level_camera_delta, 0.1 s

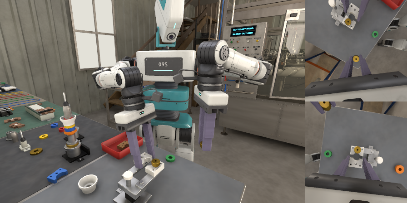R -27 316 438, 16 98 -13, -63 0 -78, 51. L 153 257 427, 0 100 0, -2 0 100, 25. Base. Camera 405, 0 28 96, 100 1 0

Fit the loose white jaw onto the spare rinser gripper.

R500507500500500500490 L500500500500500500476 B500500500
